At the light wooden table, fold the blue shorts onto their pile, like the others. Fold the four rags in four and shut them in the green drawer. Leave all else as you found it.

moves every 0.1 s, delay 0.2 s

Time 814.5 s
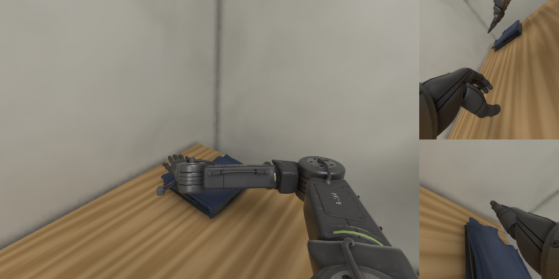C528 R473607375486592535466462586025t547587563i523622580m504629586r485621582l466603572e564573338 L409608267504597524487524404035t513484604i517437605m503437605r490437602l477435591e390546166 E458528

R491499465501497501500e486473508
R491499467501497501500e481450511 Le500498502
R495499472e479442509
R500499483500499499500e486457505
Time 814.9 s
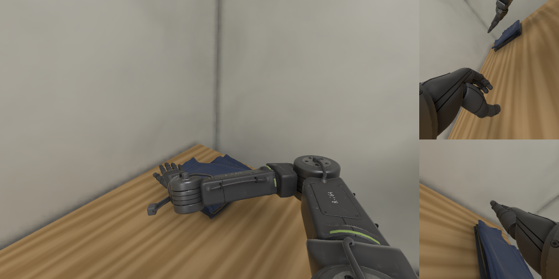C528 R469606361483591537463460584025t547587563i523622580m504629586r485621582l466603572e559566340 L409608267504597524487524404035t513484604i517437605m503437605r490437602l477435591e390546166 E458528

hold
hold
hold
hold
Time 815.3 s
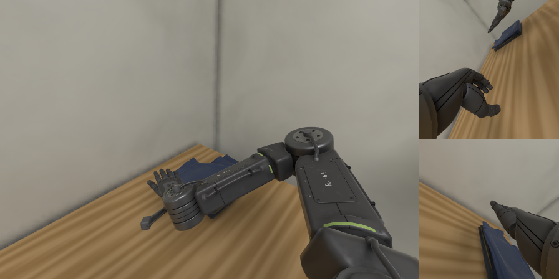C528 R469606356483591537462459583025t547587563i523622580m504629586r485621582l466603572e556556341 L409608267504597524487524404035t513484604i517437605m503437605r490437602l477435591e390546166 E458528

Rt501500500i500498502
Rt512490506i499493508m500497503
Rt519467520i497485514m500487511r501494506l501499502
Rt508442535i496478518m500477516r503488511l503496505
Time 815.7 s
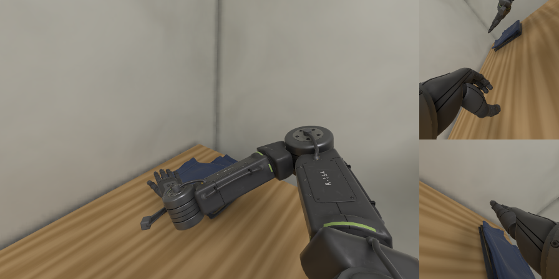C528 R469606356483592537461460583025t549586563i522620583m504628586r485621582l466603572e556556341 L409608267504597524487524404035t513484604i517437605m503437605r490437602l477435591e390546166 E458528

Rt476426536i496479514m500468515r504481514l507491510
Rt451430523i498484510r503477513l508489510
Rt456455508i499489505m500485504r502483509
Rt474477498m500493501r501488505l503496503
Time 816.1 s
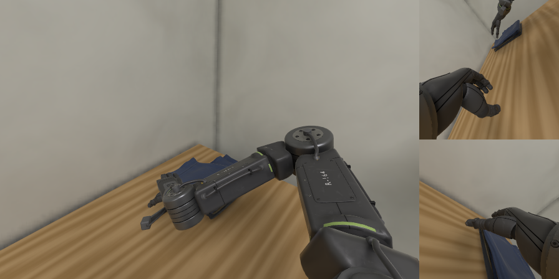C528 R469606356483592537461460583071t540512605i518595601m504596604r488602597l473595581e556556341 L409608267504597524487524404035t513484604i517437605m503437605r490437602l477435591e390546166 E458528

Rt490491498l502496503
hold
Lt500503500i500498500m500498500r500497500l500497500
R500499499500498500500t499500500 L501499499t500508500i500492500m500492500r500491500l500492500e500504499
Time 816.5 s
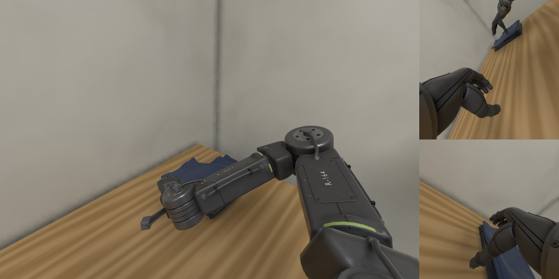C528 R469606356483592537461460583080t514489603i518590604m504590605r489590602l476589585e556556341 L409608267504597524487524404035t513484604i517437605m503437605r490437602l477435591e390546166 E458528

R500498497500496500500 L501498498t500513500i500487500m500487500r500486500l501490500e500506496
R499497496500493501500 L500497497t500517500i500483500m500483500r500484500l500488498e501508495
R499496495501491501500 L500496497t500518499i500483500m500482500r500485500l500488496e501506495
R499497495501490500500 L500495497t500514499i500487499m500486500r500487500l500489495e501506495
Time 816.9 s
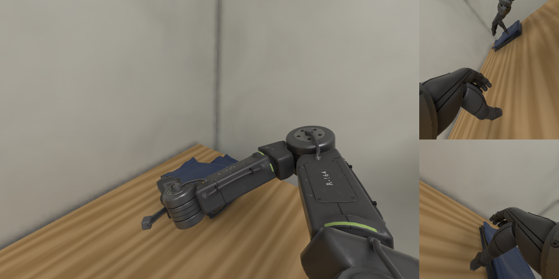C528 R468606355482592536458460581080t513489603i518590604m504590605r489590602l477588586e557556341 L409608267504597524487524404059t512496605i517424605m503425605r489424603l477424591e390547165 E458528

R499497495500489500500 L500495496r500491500l500492496e502506494
R499497495500488500500 L500495496e502506494
R499497495500488500500 L500495496t500501500e502507494
R499496494500489500500 L500495496
